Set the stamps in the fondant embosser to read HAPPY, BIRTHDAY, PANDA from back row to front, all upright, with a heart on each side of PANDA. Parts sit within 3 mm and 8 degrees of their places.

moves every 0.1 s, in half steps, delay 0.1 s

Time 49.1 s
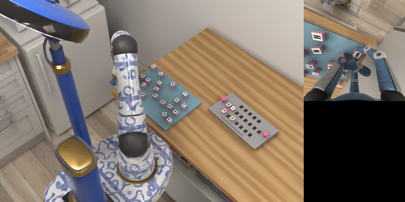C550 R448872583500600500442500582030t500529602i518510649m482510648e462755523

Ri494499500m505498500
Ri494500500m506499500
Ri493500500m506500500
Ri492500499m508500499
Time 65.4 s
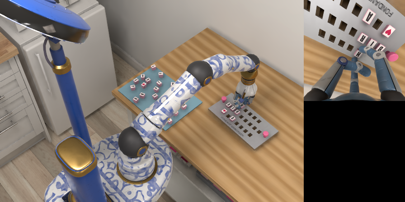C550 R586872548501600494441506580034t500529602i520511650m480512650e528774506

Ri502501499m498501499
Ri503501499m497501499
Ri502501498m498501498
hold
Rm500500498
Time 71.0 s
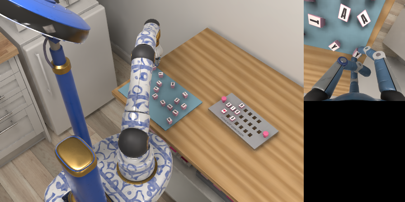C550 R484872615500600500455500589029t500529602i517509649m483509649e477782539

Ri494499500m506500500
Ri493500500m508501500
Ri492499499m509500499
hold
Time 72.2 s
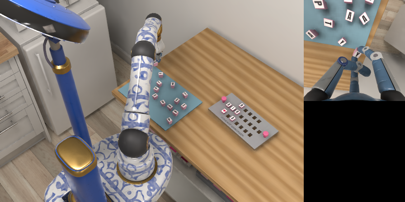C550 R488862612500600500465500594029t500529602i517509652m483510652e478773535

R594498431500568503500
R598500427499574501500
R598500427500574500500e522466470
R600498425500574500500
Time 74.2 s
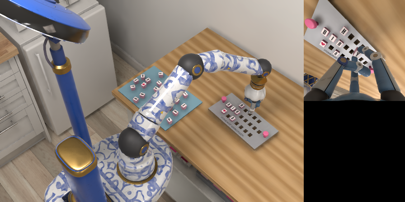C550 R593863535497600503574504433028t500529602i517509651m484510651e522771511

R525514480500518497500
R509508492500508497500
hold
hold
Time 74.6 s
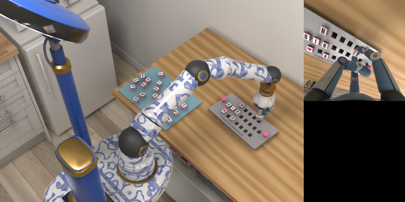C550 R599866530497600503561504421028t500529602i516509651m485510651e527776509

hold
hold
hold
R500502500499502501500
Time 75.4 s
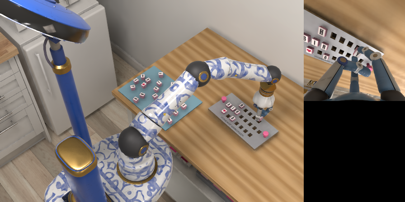C550 R599868530495600500559503419027t500529602i516509651m485510651e527778510

R500510500
R500508500
R500506500
R500504500
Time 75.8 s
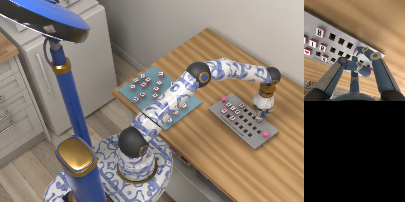C550 R599870530496600500559503419027t500529602i516509651m485510651e528779510

R500506500
R500508500
R500510500
R500508500
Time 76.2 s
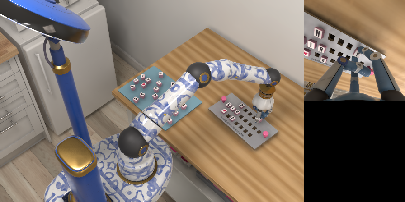C550 R599872530495600500559503419027t500529602i516509651m485509651e528780510

hold
hold
Ri498500499m502500499
Ri504502499m496502499
Ri504503499m495503499
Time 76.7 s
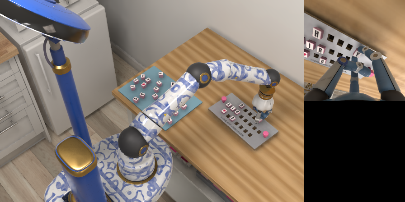C550 R599872530496600500559503419029t500529602i517509652m484510651e528780510

Ri504504499
Ri502502500m498501500
Ri500500498m499500498
Ri501500499m498501499
Ri502501499m497501499
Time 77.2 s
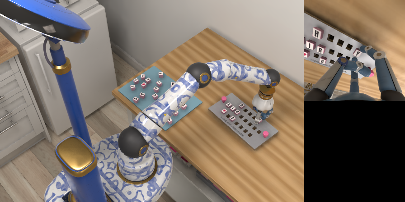C550 R599872530496600500559503419035t500529602i521512650m480512650e528780510

Ri502501499m498501499
hold
Ri500500498m500500498
Ri499500498m501500498
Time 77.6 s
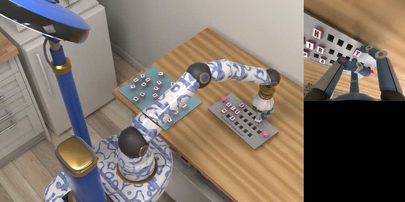C550 R599872530496600500559503419037t500529602i522513649m478513649e528780510

hold
R500496500
R500480500
R499464499
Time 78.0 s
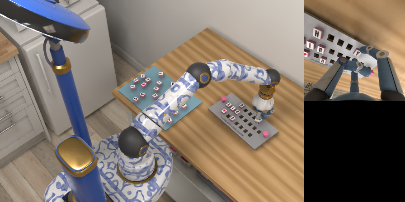C550 R599872530495600500559503419036t500529602i521512647m479513647e528780510

R492466499500498500500
R480478499500492500500
R455486500500480500500
R423490501500468500500
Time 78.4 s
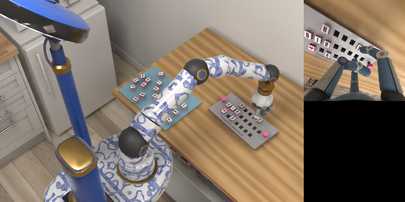C550 R596866530496600500562502422035t500529602i521512647m479513647e526775510

R398494502501458499500
R387498502501452499500
R380500500501448501500
R378500501501446501500
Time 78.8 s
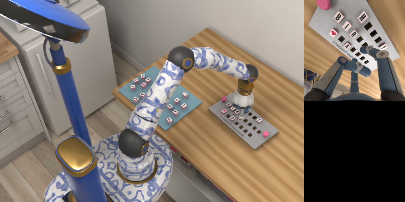C550 R574865531498600500584502446036t500529602i521512647m479513647e512760510

R378500501500446500500
R380498500500448500500
R378500501500448500500
R380500500500448500500
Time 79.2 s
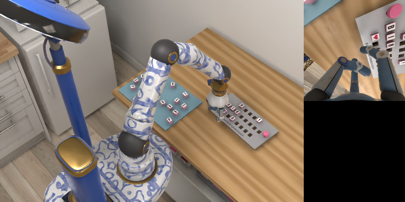C550 R548865531498600500598502482036t500529602i521512647m479513647e498746505

R380500500500448500500
R378500501500448500500
R378502501499448501500
R382504500499450501500
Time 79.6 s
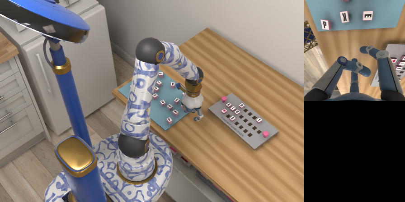C550 R522865531500600501598500521036t500529602i521512647m479513647e486738498

R397508501500454500500
R411512502500460500500
R442512501500474500500
R470508500499488501500
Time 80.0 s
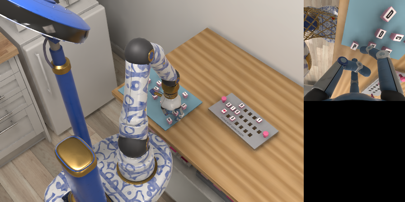C550 R501867531501600500586499551036t500529602i521512647m479513647e477735495

R489504499
hold
hold
hold
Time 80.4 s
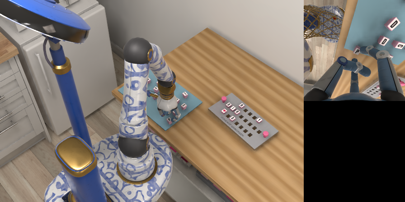C550 R499868531500600500584500554036t500529602i521512647m479513647e476735495

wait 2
R500502500
R500506500
R501508499
R501510499
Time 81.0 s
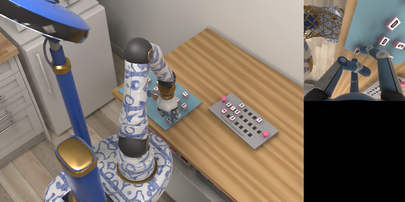C550 R499868531500600500585500553036t500529602i521512647m479513647e476735496

R500512500
R500512500
R500510500
R499510499
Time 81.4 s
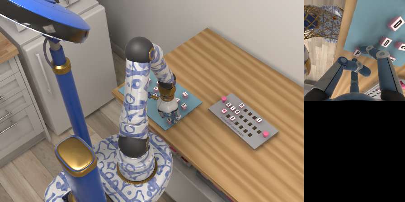C550 R499871531500600500585500553036t500529602i521512647m479513647e477736498

hold
R500502500
hold
hold
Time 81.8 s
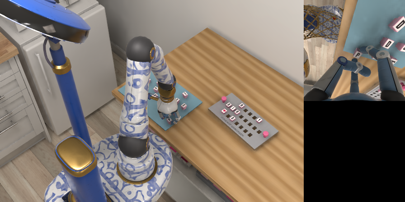C550 R499872531500600500585500553036t500529602i521512647m479513647e478737499

Ri495497500m505496500
Ri496497501m504497501
Ri495497501m504497501
Ri495497501m505497501
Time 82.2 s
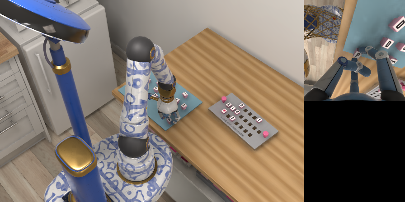C550 R499872531500600500585500553031t500529602i519511647m482511647e478737499

hold
Ri495498500m505498500
Ri494499500m506499500
Ri494500500m507501500
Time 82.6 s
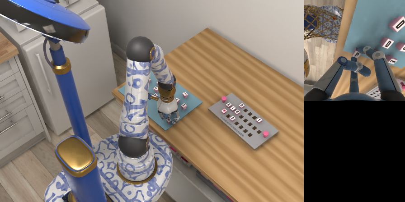C550 R499872531500600500585500553029t500529602i517509649m483508649e478737499

Ri493501500m508502500
Ri491500499m509502499
hold
hold
R500474500
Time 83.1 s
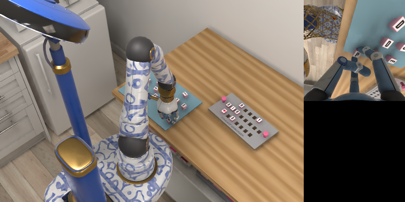C550 R499872531500600500585500553029t500529602i517509651m483510651e478737499

R503448500
R508450501500504500500
R521468503500514500500
R552482507501532501500e505502503
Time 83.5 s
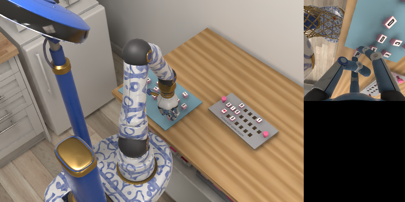C550 R500864530500600500585500552029t500529602i517510652m483511651e475733492

R583488509501552501500
R608494514501568501500
R624498516501578501500
R631500515500582503500
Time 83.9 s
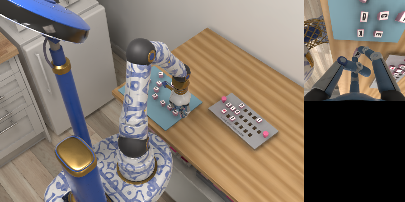C550 R516861533499600501598501519029t500529602i517510652m483511651e479735495

R632500517500582503500
R633502518500584500500
R629506516500582500500
R615512513501572501500
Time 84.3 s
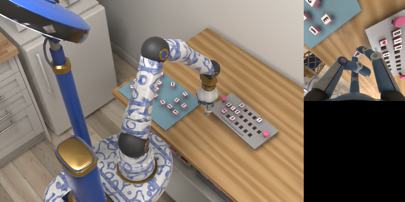C550 R544861536497600502591503458029t500529602i517510652m483511651e491745507

R598518512501562501500
R566520508501542499500
R532516506501522499500
R511508501
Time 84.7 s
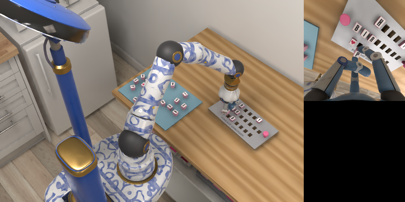C550 R565865539496600503564504423029t500529602i517510652m483511652e503757514

hold
hold
hold
R500502500500504497500
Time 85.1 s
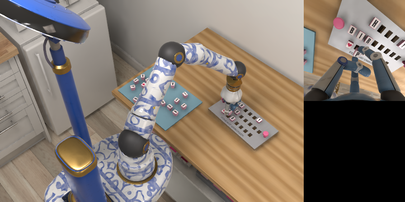C550 R566866539497600503561505421029t500529602i517510652m483511652e504758515

R500508503500514497500
R500510503501514499500
R500512500
R501510499500502500500
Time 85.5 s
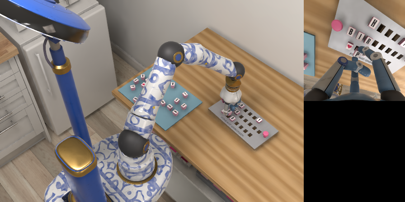C550 R566867539498600504555504417029t500529602i517510652m483511652e503758515

R500510500
R500508500
R500506500
R500504500
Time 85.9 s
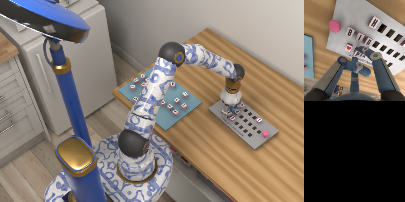C550 R567870539498600504555504416029t500529602i517510652m483511652e504759516

R500506500
R500510500
R500512500
R500510500
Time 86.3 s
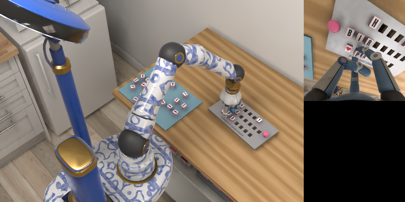C550 R567871539498600504555504416029t500529602i517509652m483511652e505760516

hold
hold
hold
Ri501501499m497501499
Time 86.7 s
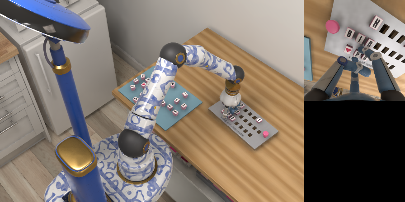C550 R567872539498600504555504416029t500529602i517509652m483511652e505761517

Ri503502499m494500499
Ri504503499m493499499
Ri503502499m494500499
Ri501501499m495503499
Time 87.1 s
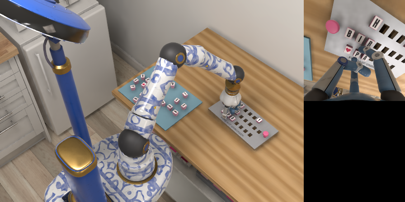C550 R567872539498600504555504416033t500529602i519511651m479511651e505761517

Ri502501499m497504499
Ri502501499m500502499
Ri503501499m502500498
Ri502501499m503499498
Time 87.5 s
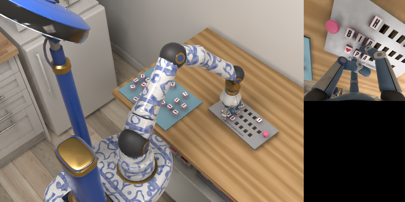C550 R567872539498600504555504416038t500529602i521512649m475514649e505761517

Ri500500498m503499498
hold
hold
R500480500
R497464500
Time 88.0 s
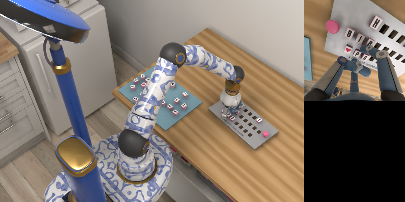C550 R567872539498600504555504416036t500529602i522512647m478512647e505761517

R493466504500498500500
R484478512500494500500
R461488529500484500500
R438492547499474499500
